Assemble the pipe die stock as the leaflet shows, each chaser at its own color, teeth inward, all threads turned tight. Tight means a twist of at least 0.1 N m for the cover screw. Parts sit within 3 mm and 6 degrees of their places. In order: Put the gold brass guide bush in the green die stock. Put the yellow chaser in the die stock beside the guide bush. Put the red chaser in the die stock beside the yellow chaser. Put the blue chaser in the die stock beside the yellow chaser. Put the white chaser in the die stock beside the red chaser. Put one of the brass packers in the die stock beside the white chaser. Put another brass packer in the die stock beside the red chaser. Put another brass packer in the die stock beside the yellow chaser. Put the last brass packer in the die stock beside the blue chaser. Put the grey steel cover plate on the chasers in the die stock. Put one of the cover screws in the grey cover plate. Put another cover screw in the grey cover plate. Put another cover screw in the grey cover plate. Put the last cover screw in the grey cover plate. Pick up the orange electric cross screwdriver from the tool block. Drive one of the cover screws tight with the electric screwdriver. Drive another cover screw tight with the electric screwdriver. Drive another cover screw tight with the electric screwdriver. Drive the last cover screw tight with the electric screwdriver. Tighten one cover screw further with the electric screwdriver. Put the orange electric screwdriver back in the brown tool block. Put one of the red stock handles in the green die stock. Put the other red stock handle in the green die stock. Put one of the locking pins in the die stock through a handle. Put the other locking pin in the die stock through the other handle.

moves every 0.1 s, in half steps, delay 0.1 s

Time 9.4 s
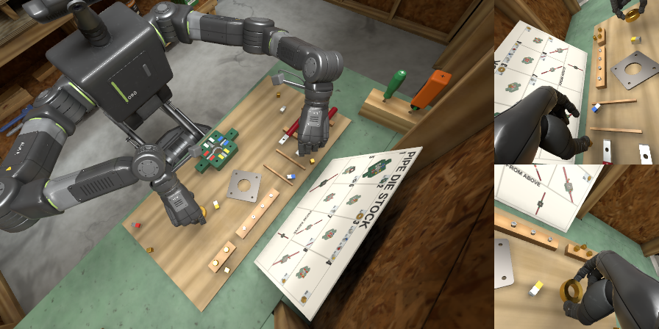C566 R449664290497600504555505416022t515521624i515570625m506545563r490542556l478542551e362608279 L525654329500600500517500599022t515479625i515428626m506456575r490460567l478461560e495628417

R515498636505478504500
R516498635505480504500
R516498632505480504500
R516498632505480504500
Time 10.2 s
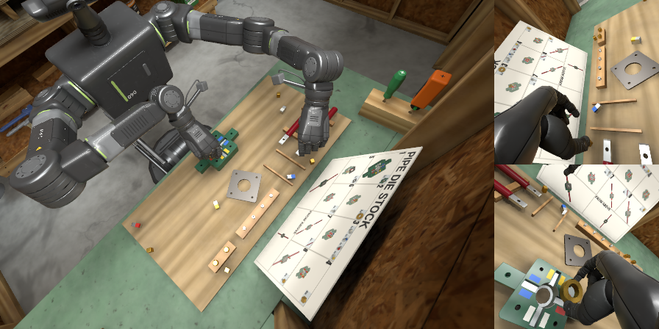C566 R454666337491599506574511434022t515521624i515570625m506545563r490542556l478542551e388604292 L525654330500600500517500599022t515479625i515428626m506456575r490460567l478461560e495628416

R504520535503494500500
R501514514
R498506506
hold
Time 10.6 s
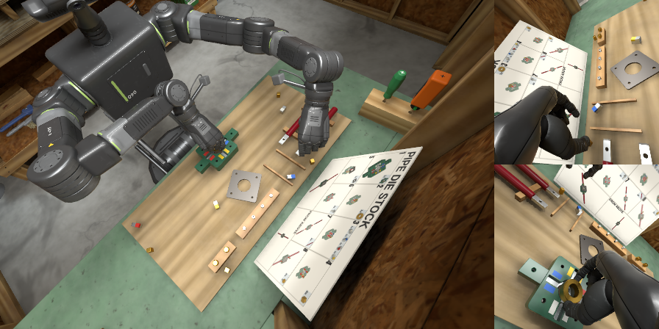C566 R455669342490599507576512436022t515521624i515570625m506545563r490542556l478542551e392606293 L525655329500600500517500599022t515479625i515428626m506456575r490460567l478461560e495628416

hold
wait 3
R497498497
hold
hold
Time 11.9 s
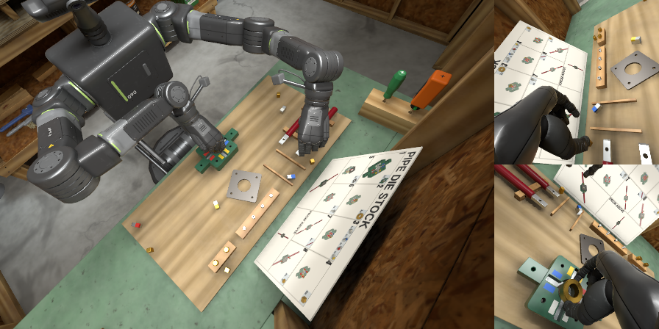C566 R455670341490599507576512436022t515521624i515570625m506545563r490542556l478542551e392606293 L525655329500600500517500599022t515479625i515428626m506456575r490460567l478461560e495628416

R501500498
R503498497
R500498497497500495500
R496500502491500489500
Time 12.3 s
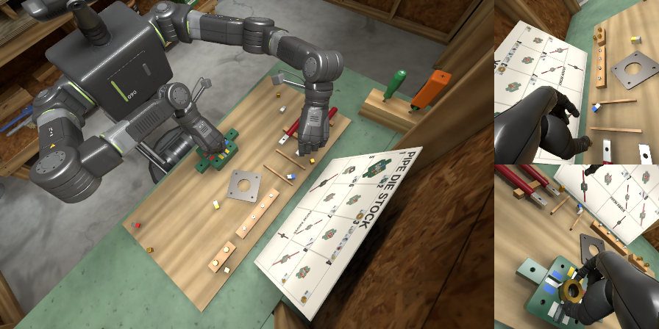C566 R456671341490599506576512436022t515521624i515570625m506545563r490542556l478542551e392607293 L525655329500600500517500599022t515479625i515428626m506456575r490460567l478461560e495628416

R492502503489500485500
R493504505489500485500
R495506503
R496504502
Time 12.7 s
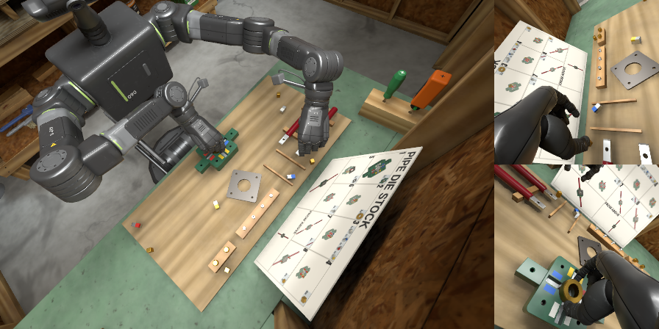C566 R455672341499600500576501436022t515521624i515570625m506545563r490542556l478542551e393606294 L525655329500600500517500599022t515479625i515428626m506456575r490460567l478461560e495628416

R497502500
R497498500
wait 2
Rt500507499i501493499
R497494500t501500500i500499500
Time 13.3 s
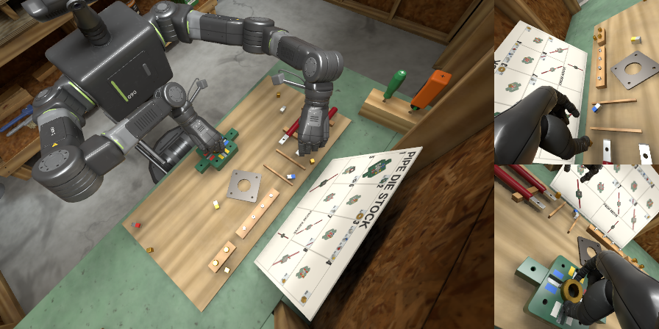C566 R455672341499600499576500435022t515521624i515570625m506545563r490542556l478542551e393607294 L525655329500600500517500599022t515479625i515428626m506456575r490460567l478461560e495628416

R497492500t500499500i500501500
R497490500t500498500i500501500
R499490502t500498500i500502500
R499490502t500495500i500506500m500499503r500499502l500499501
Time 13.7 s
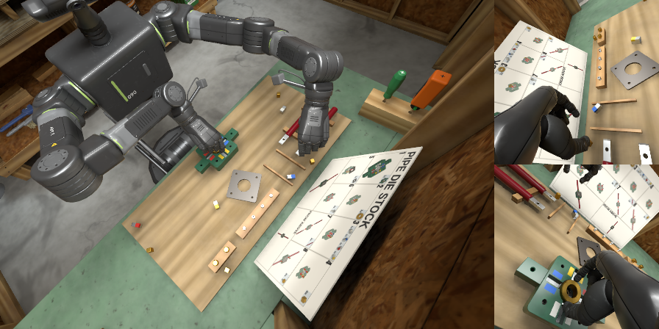C566 R455671341499600499576500435024t515519624i515572626m506545563r490542556l478542551e392606294 L525655329500600500517500599022t515479625i515428626m506456575r490460567l478461560e495628416

R497480500500502500500t500493500i500509500m500499506r500498506l501497503
R497470495500508500500t500495500r500500505l501498505
R498466477498530499500m500500506r500500503l501499503
R499472457500554500500m500500505r500500502l500500502
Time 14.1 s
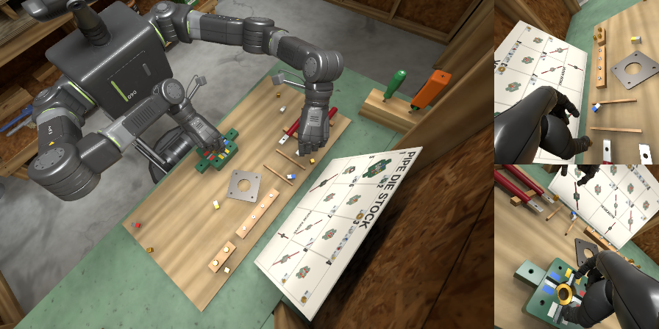C566 R455667341499600499574500433034t515513624i515580626m506544569r490541561l479539555e392603294 L525655329500600500517500599022t515479625i515428626m506456575r490460567l478461560e495628416

R501482440500572500500m500500504r500500502l500500502
R502490430500582500500m500500503r500500502e514490514
R500496426500586500500r500500502e515474523
R501496425500588500500r500500502l501500502e516480521
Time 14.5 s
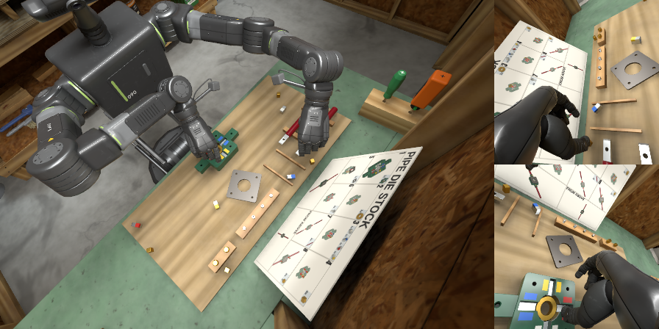C566 R456665329499600500535501406035t515512624i515581626m506544574r490541563l478539557e394601297 L525655329500600500517500599022t515479625i515428626m506456575r490460567l478461560e495628416

R501494425497586500500r500500502e516478521
R500498426499586502500e520492520
R501496425497586500500r500499501l500500501e518482526 Le500498497
R500500426500586500500e520498520
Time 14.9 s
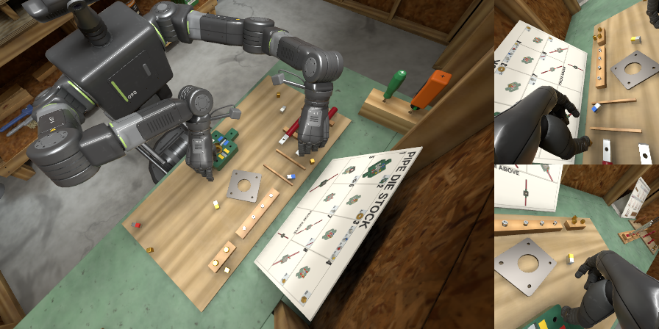C566 R456664315499600501477500403035t515512624i515581626m506544574r490541565l479539559e397598301 L525654329500600500517500599022t515479625i515428626m506456575r490460567l478461560e495628417

R500498426498586499500e521510515
R498498428498584499500
R499500436498572499500
R500502445500562500500
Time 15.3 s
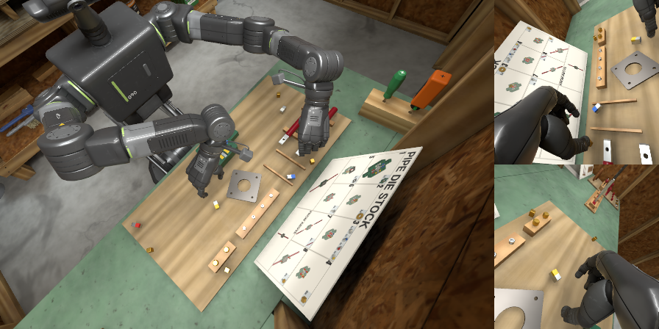C566 R457664301500600500429500430035t515512624i515581626m506544574r490540566l478539559e401601303 L525654329500600500517500599022t515479625i515428626m506456575r490460567l478461560e495628417

R500502460500548500500
R498502472500534500500
R497500485498518499500
hold
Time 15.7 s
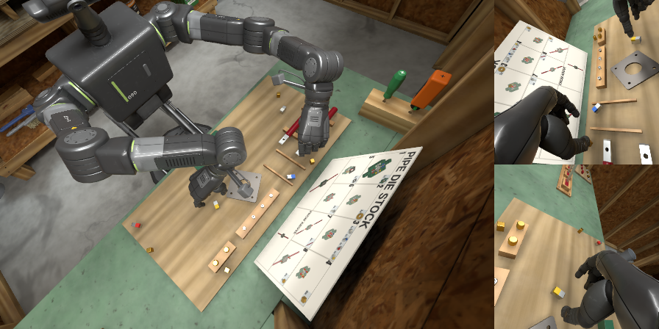C566 R457665293500600501411500455035t515512624i515581626m506544574r490540566l479539559e403605304 L525655329500600500517500599022t515479625i515428626m506456575r490460567l478461560e495628417

hold
R497498500500500500500
hold
hold
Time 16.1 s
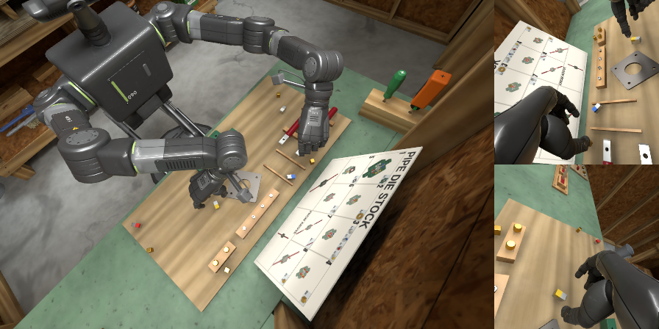C566 R457665293500600500410500456035t515512624i515581626m506544574r490540566l479539559e403605304 L525654329500600500517500599022t515479625i515428626m506456575r490460567l478461560e495628417

R496514502t500505500i500495500
R496526502
R494526500t500505500i500495500
R497510500500502500500t500504500i500495500
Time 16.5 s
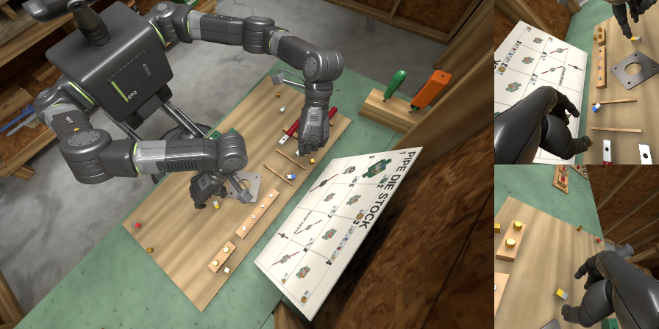C566 R457668293500600500410500456029t515516624i515577626m506544574r490540566l479539559e404607303 L525655329500600500517500599022t515479625i515428626m506456575r490460567l478461560e495628417

Rt500504500i500495500
R497500500i500495500
R496520502t500504500i500495500
R494540500500502500500t500504500i500494500
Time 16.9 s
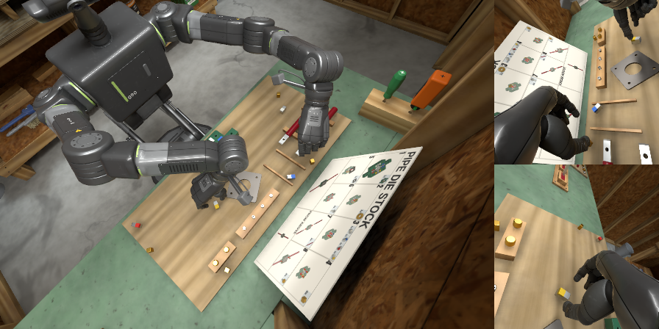C566 R457670293500600500410500457022t516520624i515571626m506544574r490540566l479539559e404608303 L525654329500600500517500599022t515479625i515428626m506456575r490460567l478461560e495628417

R494546500i500494500
R497536500t500504500i500494500
R497518500t499504500i500494500
Rt499504500i500494500
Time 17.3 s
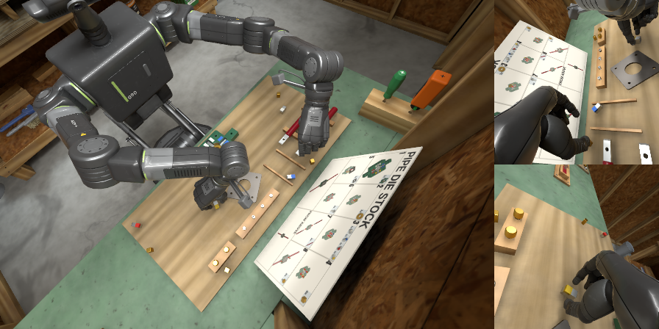C566 R457678293499600501410500457014t516525624i516564626m506544574r490540566l479539559e404612303 L525655329500600500517500599022t515479625i515428626m506456575r490460567l478461560e495628417

Rt499504500i500494500
R497498500t500505500i501494500
Rt500505500i501494500
Rt500505500i501493499
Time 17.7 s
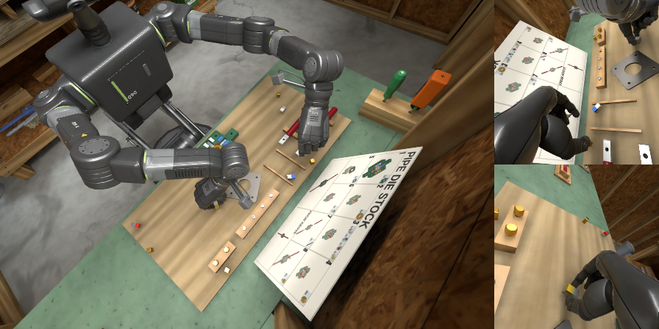C566 R456678293499600500410500457006t515530624i516557626m506544574r490540566l479539559e404612303 L525654329500600500517500599022t515479625i515428626m506456575r490460567l478461560e495628417

Rt500505500i500498499
Rt501503499i501494498
Rt501508498i502491497m500500498r500500498l500500499
Rt501511496i502486495m500500497r500500497l501500497
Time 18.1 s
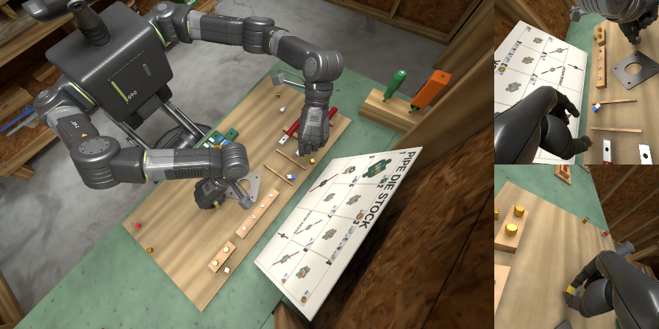C566 R456678293499600500410500457003t515532625i516555626m506544574r490540566l478539559e404612303 L525655329500600500517500599022t515479625i515428626m506456575r490460567l478461560e495628417

Rm500500497
R497486500t501512496m500500497r500500497l501501497
R497466500m500500497r500500497l501501497
R498442514501496496500i502487496m500500497
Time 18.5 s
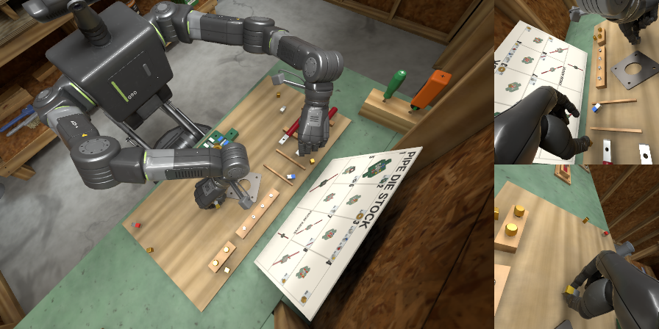C566 R457677293499600500410500457002t515532624i516554626m506544570r490540562l479539556e404611303 L525655329500600500517500599022t515479625i515428626m506456575r490460567l478461560e495628417

R497430537503486490500m500500497r500501497l500500498
R499438572509476484500
R500460605513470482500m500500497r500501497l500500498
R501482625517466480500e490472502
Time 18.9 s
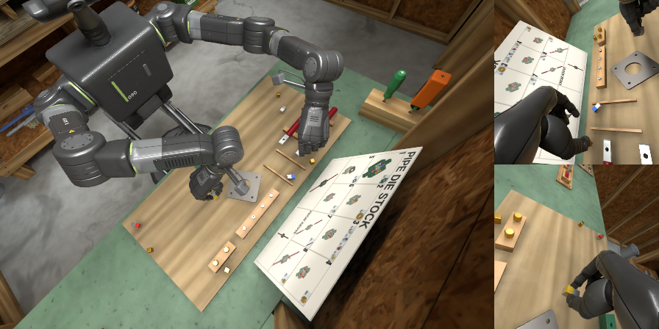C566 R457666302507600504415508448002t514532624i516554626m506544567r490541559l479540553e400602301 L525654329500600500517500599022t515479625i515428626m506456575r490460567l478461560e495628417

R505494633517464480500t502512497m500500497r500501498l500501498e498478509
R504500622517468483500
R502502609516472485500
R500510584513478488500m500501499r500501499l500501500
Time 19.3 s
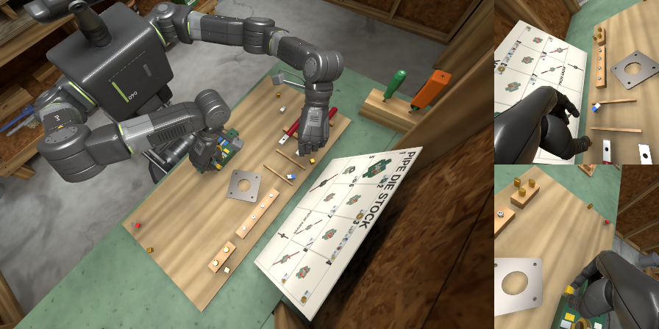C566 R458665327516597517430523432002t514532624i516554626m506544564r490542557l478541551e400599303 L525654329500600500517500599022t515479625i515428626m506456575r490460567l478461560e495628417

R498520551509484492500
R499520526507490495500
R499510510504496498500
R497500503
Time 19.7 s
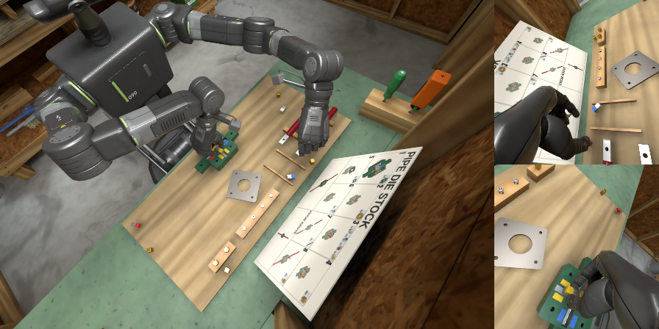C566 R459668337519595524438531427002t514532624i516554626m506545563r490542556l478542551e401601303 L525655329500600500517500599022t515479625i515428626m506456575r490460567l478461560e495628417

hold
hold
hold
R497502500497502503500
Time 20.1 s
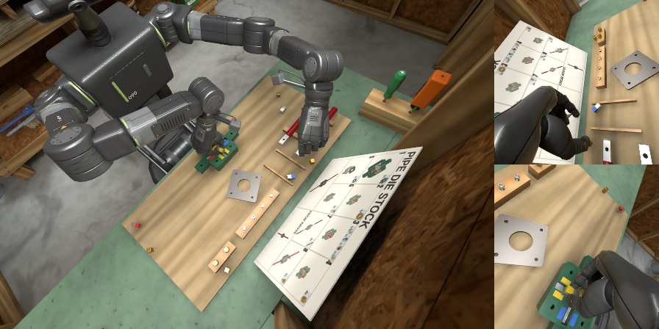C566 R459668337519595524438531428002t514532624i516554626m506545563r490542556l478542551e401601303 L525655329500600500517500599022t515479625i515428626m506456575r490460567l478461560e495628417

R496506499496506505500
R496508502496506505500
R496506499
R494504498
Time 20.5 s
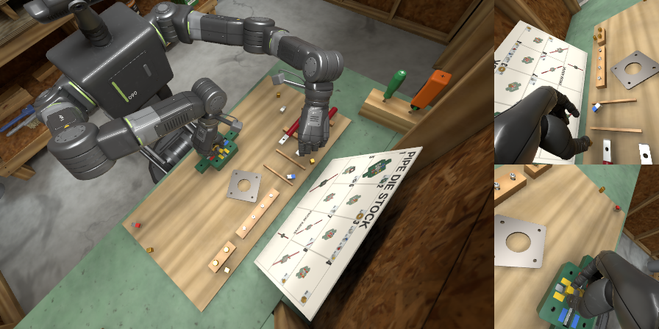C566 R458670337517596522435528429002t514532624i516554626m506545563r490542556l478542551e402601304 L525655329500600500517500599022t515479625i515428626m506456575r490460567l478461560e495628417

R492500494499500502500
R494498498491500508500
R500496503477500517500
R507498511468500525500
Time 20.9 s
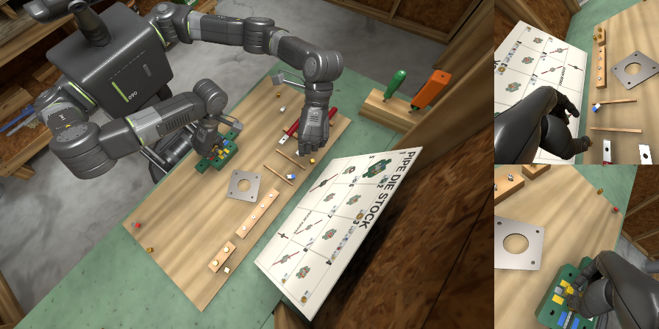C566 R458670336513598516434520427002t515532624i516554626m506545563r490542556l478542551e405601307 L525654329500600500517500599022t515479625i515428626m506456575r490460567l478461560e495628417

R508500512467500527500e556520566
R505504510476500519500e545534546
R500508506488500511500e526538519
R499506502e512526505
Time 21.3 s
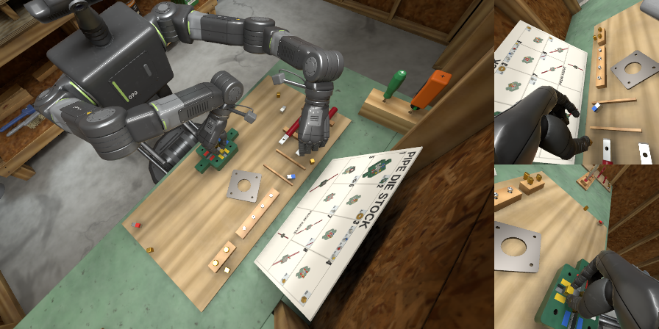C566 R459671337499600499433499426002t515532624i516554626m506545563r490542556l478542551e413605317 L525654329500600500517500599022t515479625i515428626m506456575r490460567l478461560e495628417

Re504512501
hold
hold
hold
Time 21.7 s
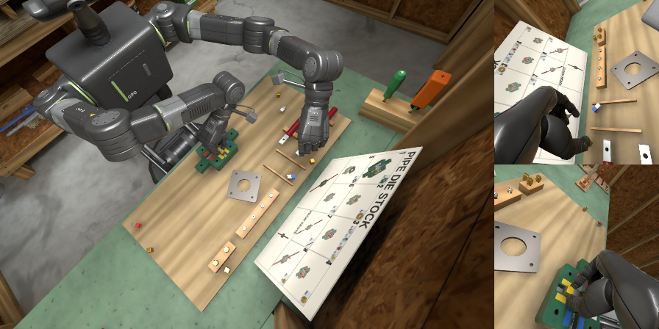C566 R459671337498600499433498426002t515532624i516554626m506545563r490542556l478542551e414607317 L525655329500600500517500599022t515479625i515428626m506456575r490460567l478461560e495628417

R499498502t501507498i501492497
R499496502t500501500i500499500e503508500
R497494500t500499500i500501500e503506500
R496490499t500498500i500501500e500502497
R494476498498498499500t500498500i500501500e497488500
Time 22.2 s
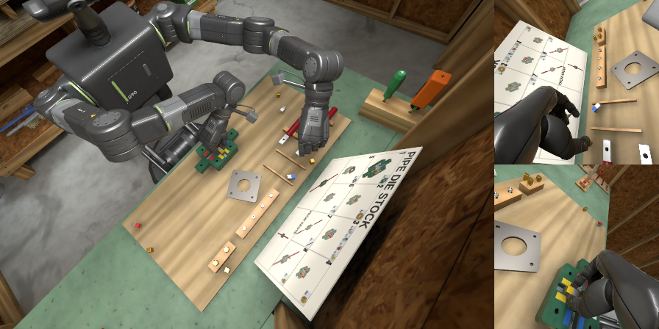C566 R459671337498600499433498426004t514531625i516555626m506545563r490542556l478542551e414607316 L525655329500600500517500599022t515479625i515428626m506456575r490460567l478461560e495628417

R487466491498496499500t500498500i499504500e485472493
R463462469500490500500t500494500i498513499m500499503r500499502l500499501e465454473
R436472446501484498500t501488499i499521497m500499507r500499504l501497503e438428458 Le498500496
R413482423501480498500i499518498m500498505l501498505e412412446
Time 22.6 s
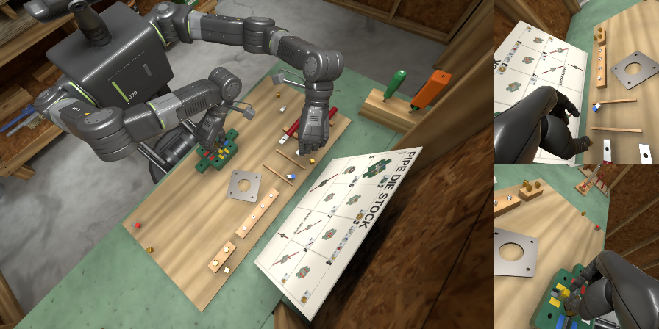C566 R455666334499600499436498423011t514526625i515560627m506544565r490542557l478541552e407599312 L525655330500600500517500599022t515479625i515428626m506456575r490460567l478461560e495628417

R399490412500478500500t501496500i500510500m500498504r500499506l500499503e398430434
R393494409502476501500t500502500i500501501m500500505l500500502e393444438
R395498411502476501500r500499505l500500502e386458440
R395496408500476500500r500500502e376470439
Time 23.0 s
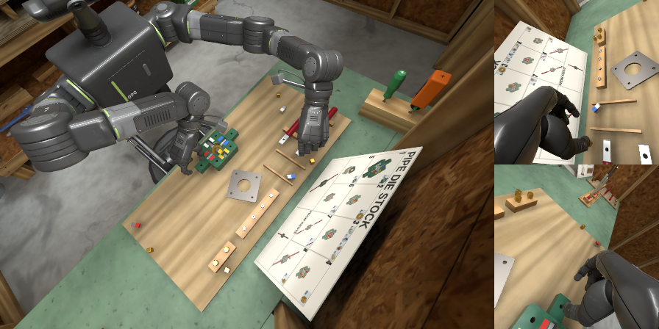C566 R437664317500600499449499414023t515520624i515573625m507543572r490540564l478539556e386586300 L525655329500600500517500599022t515479625i515428626m506456575r490460567l478461560e495628417

R393498409500476500500r500500502e369494435
R395498411500476500500m500500501l500500502e360508439
R396498412502476501500e352530442
R398498410500478500500e341540452
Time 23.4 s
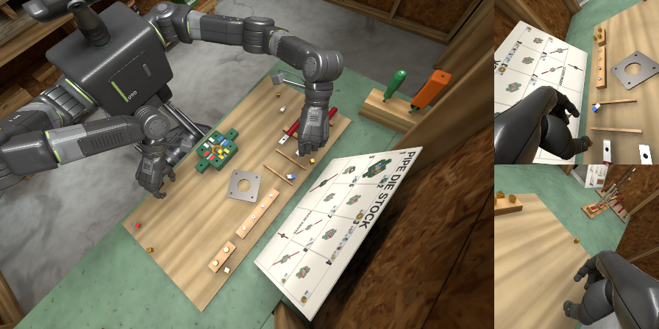C566 R417664300500600500463500407022t515521624i515572625m507543574r490540566l478539558e359587288 L525655329500600500517500599022t515479625i515428626m506456575r490460567l478461560e495628417

R402498414500478500500l501500501
R412500425499480502500
R425500436499482502500
R444500452499488502500e407562495
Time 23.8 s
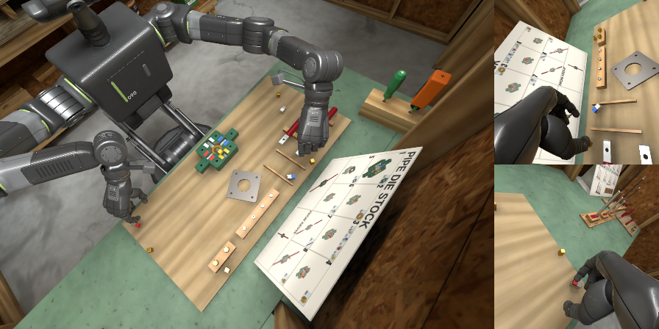C566 R399664284500600501477501403022t515521624i515572625m507543574r490540566l479539559e330597283 L525654329500600500517500599022t515479625i515428626m506456575r490460567l478461560e495628417

R460502466498492499500
R479502485
R491500495499498502500
hold
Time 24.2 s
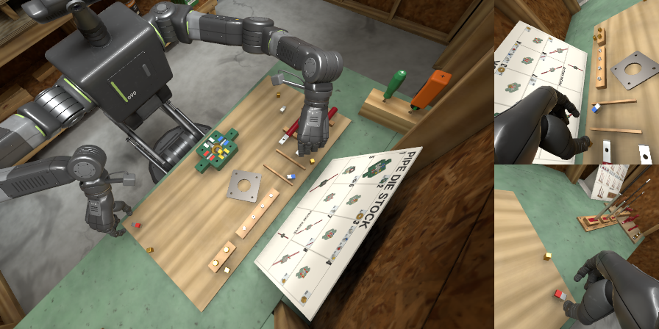C566 R392665278501600501482501402022t515521624i515572625m507543574r490540566l479539559e321604283 L525654329500600500517500599022t515479625i515428626m506456575r490460567l478461560e495628416

hold
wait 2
R500496503
R502496504
hold
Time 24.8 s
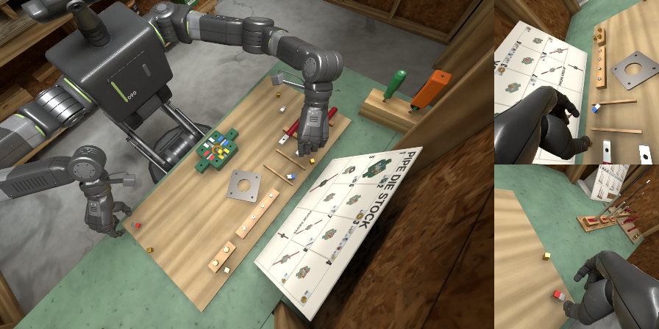C566 R392665278499600500483500402022t515521624i515572625m507543574r490540566l479539559e321603283 L525654329500600500517500599022t515479625i515428626m506456575r490460567l478461560e495628416

hold
hold
R499514504t500502500i500498500
R499530504t500504500i500495500
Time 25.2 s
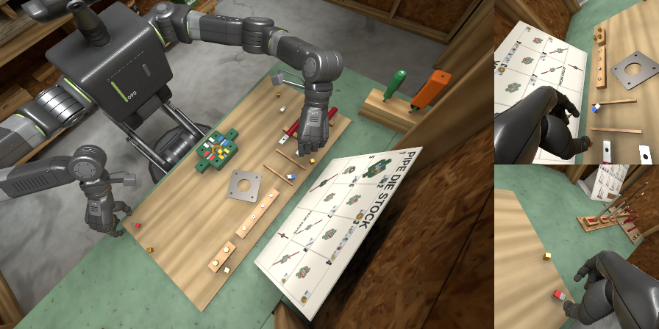C566 R392666278500600500483500402022t515521624i515572625m507543574r490540566l479539559e322604283 L525654329500600500517500599022t515479625i515428626m506456575r490460567l478461560e495628416

R499548504498498499500t500504500e506526490
R500550503t500504500i500495500e508534488
R500546503t500504500i500495500
R499534502i500495500
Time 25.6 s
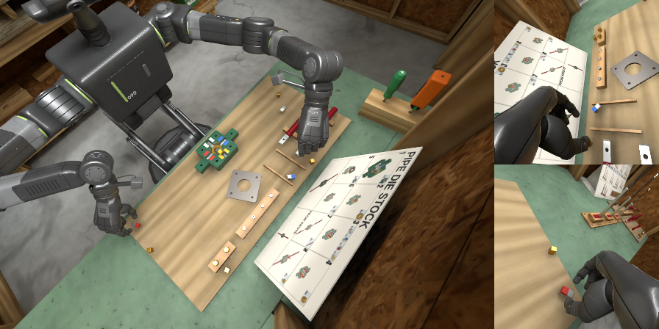C566 R392675278500600500483500401014t515526624i515566625m507543574r490540566l479539559e323609281 L525655329500600500517500599022t515479625i515428626m506456575r490460567l478461560e495628416

R499518502t500504500i500495500
Rt499504500i500495500
Rt500504500i501495500
Rt500504500i501495500
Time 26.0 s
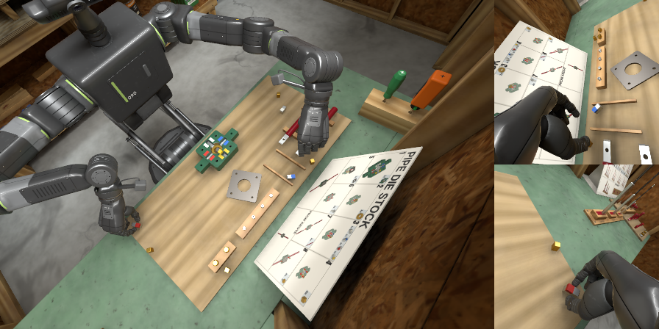C566 R392678278500600500483500401006t515531624i516560626m507543574r490540566l479539559e324610280 L525654329500600500517500599022t515479625i515428626m506456575r490460567l478461560e495628416

R500498503t500504500i501495500
Rt500504500i500495500
R500498503500498500500t499500500i500498500
Rt501504499i501494498m500500499r500500499
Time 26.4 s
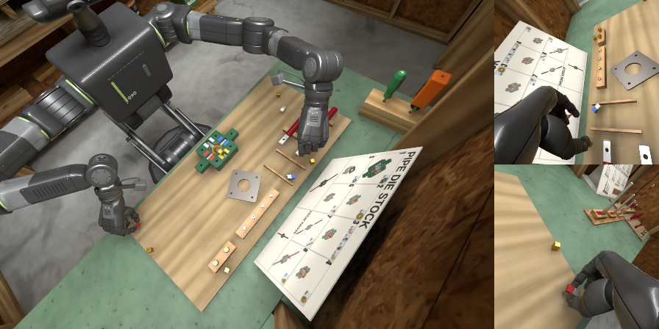C566 R392678278500600500484500401002t515533625i516558626m507543574r490540566l479539559e324610280 L525654329500600500517500599022t515479625i515428626m506456575r490460567l478461560e495628416

Rt501508497i502490496m500500497r500500497l500500498
Rt502512496i502488495
R499486502m500500497r500500497l501500497
R499464502t501512497m500500497r500500497
